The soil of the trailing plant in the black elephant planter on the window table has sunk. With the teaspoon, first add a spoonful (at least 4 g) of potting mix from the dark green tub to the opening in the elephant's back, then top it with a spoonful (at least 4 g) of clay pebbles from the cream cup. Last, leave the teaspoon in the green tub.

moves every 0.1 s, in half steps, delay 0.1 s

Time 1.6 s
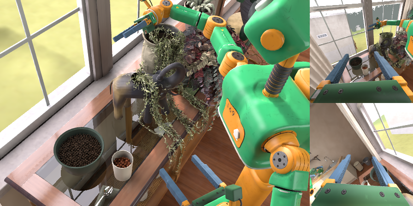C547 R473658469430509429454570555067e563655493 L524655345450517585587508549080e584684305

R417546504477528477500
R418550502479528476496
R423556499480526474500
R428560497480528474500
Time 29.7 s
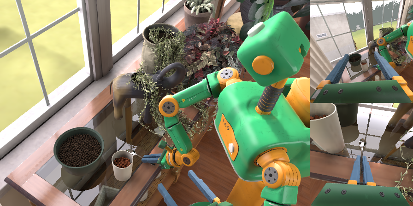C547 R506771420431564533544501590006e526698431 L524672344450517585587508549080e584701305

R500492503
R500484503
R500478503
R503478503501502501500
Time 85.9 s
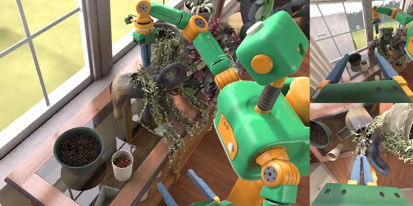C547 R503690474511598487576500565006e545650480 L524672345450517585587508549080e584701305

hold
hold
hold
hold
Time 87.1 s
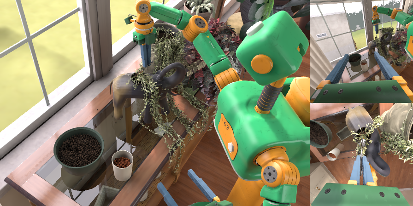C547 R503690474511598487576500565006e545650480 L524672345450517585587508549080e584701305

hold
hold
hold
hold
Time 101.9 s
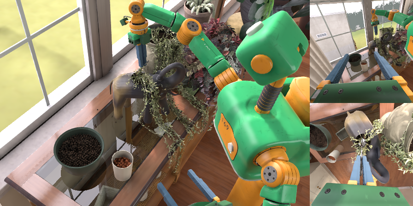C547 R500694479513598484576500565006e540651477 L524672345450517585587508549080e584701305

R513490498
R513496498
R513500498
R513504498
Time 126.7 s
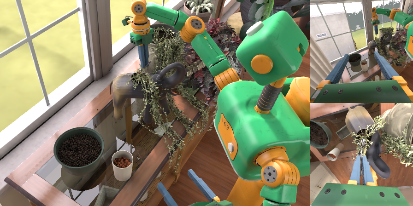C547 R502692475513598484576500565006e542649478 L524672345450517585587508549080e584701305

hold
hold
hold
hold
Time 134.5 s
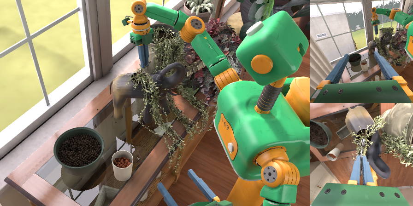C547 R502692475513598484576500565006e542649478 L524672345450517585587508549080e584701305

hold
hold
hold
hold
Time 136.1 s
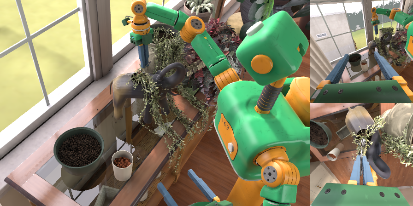C547 R502692475513598484576500565006e542649478 L524672345450517585587508549080e584701305

hold
hold
hold
hold
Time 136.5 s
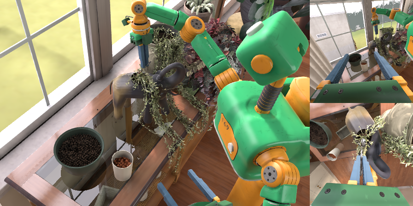C547 R502692475513598484576500565006e542649478 L524672345450517585587508549080e584701305

hold
hold
hold
hold
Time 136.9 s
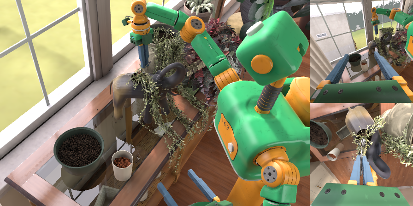C547 R502692475513598484576500565006e542649478 L524672345450517585587508549080e584701305

hold
hold
hold
hold
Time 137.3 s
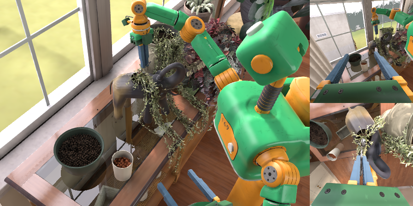C547 R502692475513598484576500565006e542649478 L524672345450517585587508549080e584701305

hold
hold
hold
hold
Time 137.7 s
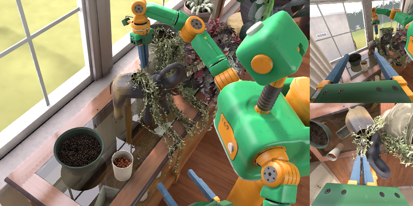C547 R502692475513598484576500565006e542649478 L524672345450517585587508549080e584701305

hold
hold
hold
hold
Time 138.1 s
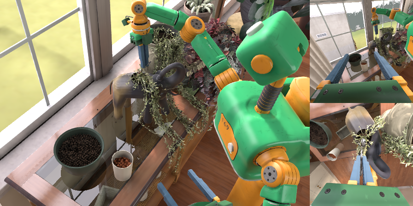C547 R502692475513598484576500565006e542649478 L524672345450517585587508549080e584701305

hold
hold
hold
hold
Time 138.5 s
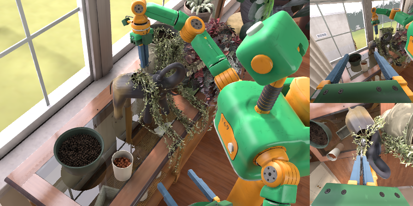C547 R502692475513598484576500565006e542649478 L524672345450517585587508549080e584701305

hold
hold
hold
hold
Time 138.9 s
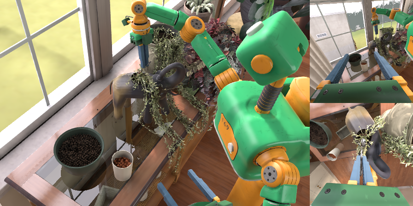C547 R502692475513598484576500565006e542649478 L524672345450517585587508549080e584701305

hold
hold
hold
hold
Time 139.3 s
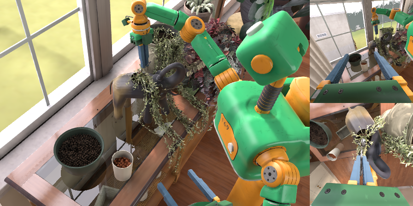C547 R502692475513598484576500565006e542649478 L524672345450517585587508549080e584701305

hold
hold
hold
hold
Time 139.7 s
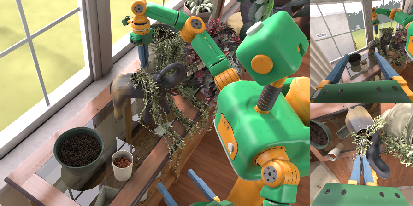C547 R502692475513598484576500565006e542649478 L524672345450517585587508549080e584701305

hold
hold
hold
hold
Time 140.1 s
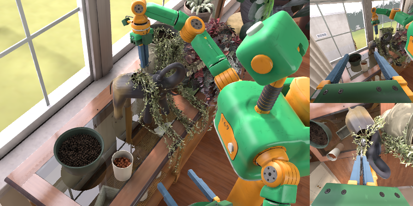C547 R502692475513598484576500565006e542649478 L524672345450517585587508549080e584701305

hold
hold
hold
hold
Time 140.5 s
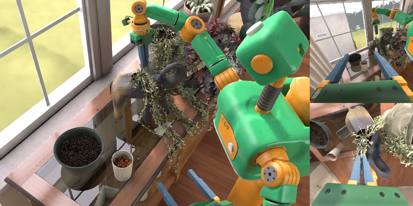C547 R502692475513598484576500565006e542649478 L524672345450517585587508549080e584701305

hold
hold
hold
hold
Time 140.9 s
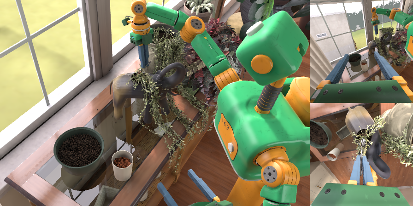C547 R502692475513598484576500565006e542649478 L524672345450517585587508549080e584701305

hold
hold
hold
hold
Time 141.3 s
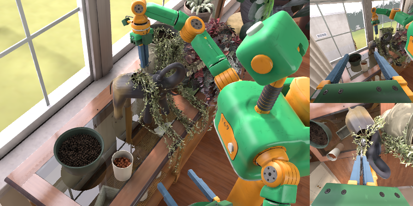C547 R502692475513598484576500565006e542649478 L524672345450517585587508549080e584701305

hold
hold
hold
hold
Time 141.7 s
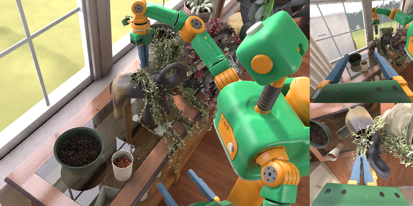C547 R502692475513598484576500565006e542649478 L524672345450517585587508549080e584701305

hold
hold
hold
hold
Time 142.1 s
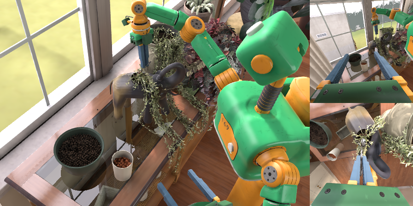C547 R502692475513598484576500565006e542649478 L524672345450517585587508549080e584701305

hold
hold
hold
hold
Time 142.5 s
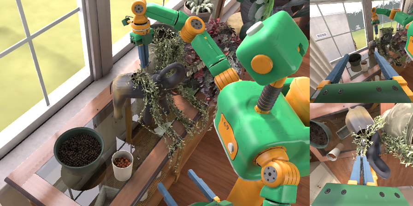C547 R502692475513598484576500565006e542649478 L524672345450517585587508549080e584701305

hold
hold
hold
hold
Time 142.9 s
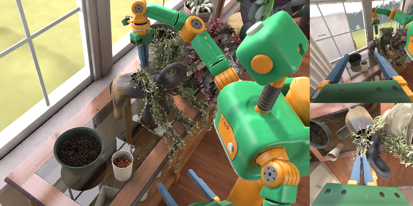C547 R502692475513598484576500565006e542649478 L524672345450517585587508549080e584701305

hold
hold
hold
hold
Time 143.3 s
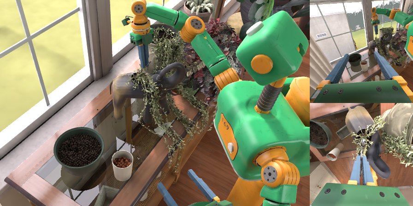C547 R502692475513598484576500565006e542649478 L524672345450517585587508549080e584701305

hold
hold
hold
hold
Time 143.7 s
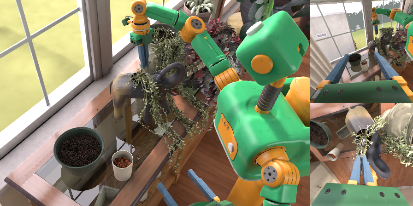C547 R502692475513598484576500565006e542649478 L524672345450517585587508549080e584701305

hold
hold
hold
hold
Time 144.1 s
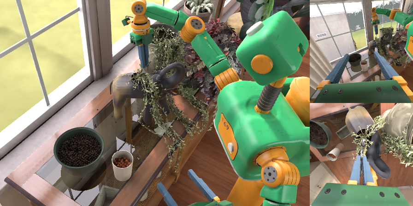C547 R502692475513598484576500565006e542649478 L524672345450517585587508549080e584701305

hold
hold
hold
hold
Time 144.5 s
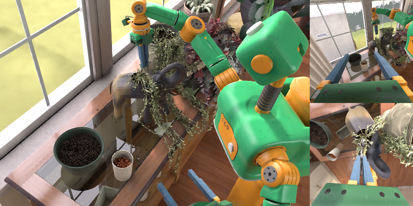C547 R502692475513598484576500565006e542649478 L524672345450517585587508549080e584701305

hold
hold
hold
hold
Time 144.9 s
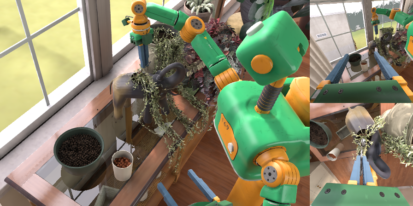C547 R502692475513598484576500565006e542649478 L524672345450517585587508549080e584701305

hold
R501486496
R498474493
R493468486e482474468
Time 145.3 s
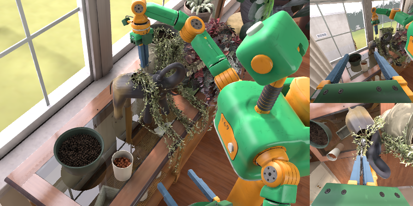C547 R501690475513598484576500565006e541648477 L524671345450517585587508549080e584701305

R487474478500498500500e481472462
R475482462503490503500e474484461
R464492447504480504500e466496457
R456498432505470507500e460504451
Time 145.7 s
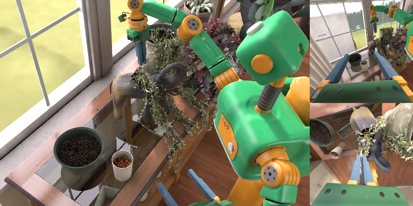C547 R497686469514598486573499568006e536644468 L524671345450517585587508549080e585701305

R450502424505466510500e460506443
R450514421505466512500e467506447
R450526424507470514500
R454546428507472517500
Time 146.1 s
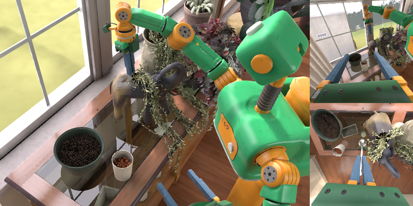C547 R487688453511599494555499584006e529645457 L524672345450517585587508549080e584701305

R457564430508474518500
R459576434507474519500
R459582437504476520500
R460586440503476521500
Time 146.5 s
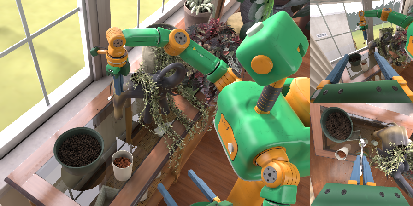C547 R478702439500600502538498592006e526649454 L524672345450517585587508549080e585701305

R461586441503476524500
R464582441503476527500
R465578443505476528500
R467576444505476531500e485538487
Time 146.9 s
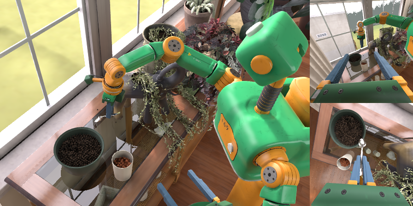C547 R469722425481598505521499598006e522655451 L524672344450517585587508549080e585701305

R468574448503476532500
R472570456500478527500
R474564466498484520500
R476556482498490509500
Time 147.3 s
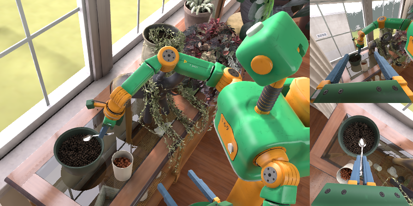C547 R463735416465594504507499600006e520663447 L524672344450517585587508549080e585701305

R480546496497496500500
R483540504500500494500
R483532504500500494500
R480528504
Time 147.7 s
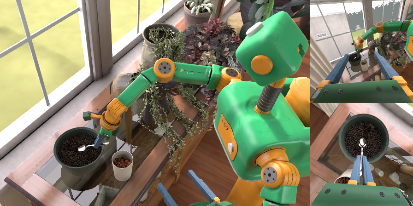C547 R459745415466594502505499600006e518672441 L524672344450517585587508549080e585701305

R478526504
R475524504500500506500
R473522503501500508500
R475518504501500511500
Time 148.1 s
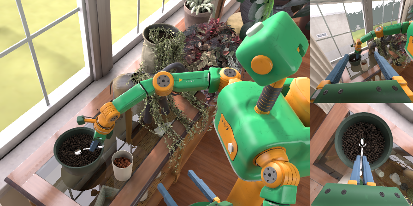C547 R454751415466594502505500600006e519680433 L524672344450517585587508549080e585701305

R479516506501500511500
R485514505502500513500
R485512505501502514500
R483506504503500518500e498500517
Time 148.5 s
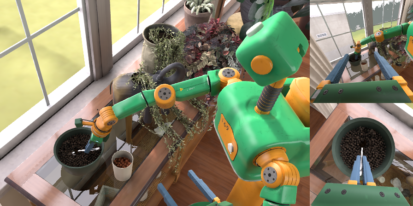C547 R449754415459591502505500600006e521685428 L524672344450517585587508549080e585701305

R495504503501500520500e487480550
R506506502500500521500
R510502504499500523500
R510498504500500524500e498488536
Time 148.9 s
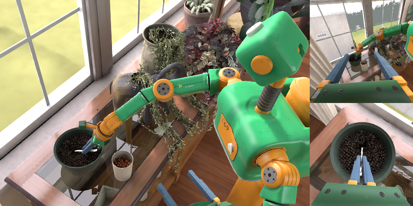C547 R447756415445584504505499600006e519680438 L524672344450517585587508549080e585701305

R510494501500500524500e501502533
R507492498500500527500e505512528
R504488498500500527500e506518524
R501484501500500527500e505516518
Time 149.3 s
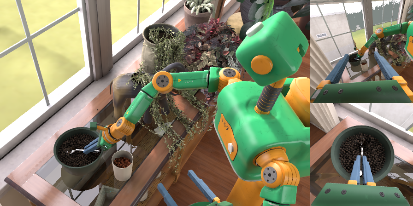C547 R448754415431572504505499600006e519682444 L524672344450517585587508549080e585701305

R501484501500498527500e504512511
R501482501502498525500
R501480501501500523500
R501474501500500518500
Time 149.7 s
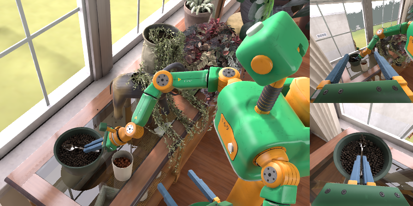C547 R448751416419558504505500600006e520684446 L524672344450517585587508549080e585701305

R501468501500500516500
R501470501502500513500
R501476501502500510500
R501486501
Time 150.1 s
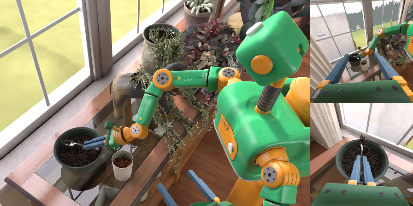C547 R448745415413549504505500600006e520683448 L524672344450517585587508549080e585701305

hold
hold
hold
hold
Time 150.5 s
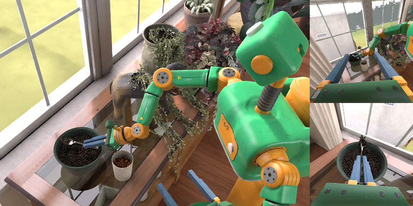C547 R448744415413549504505500600006e520682448 L524672344450517585587508549080e585701305

hold
R503500503
R502500504
hold
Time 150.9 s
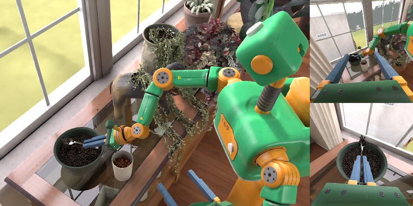C547 R448744416413549504505500600006e520683448 L524672344450517585587508549080e585701305

hold
hold
hold
hold
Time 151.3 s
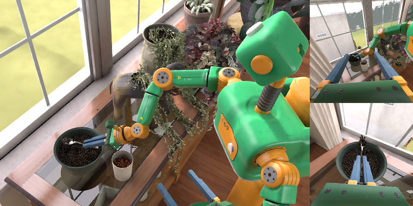C547 R448744416413549504505500600006e520683449 L524672344450517585587508549080e585701305

hold
hold
hold
hold
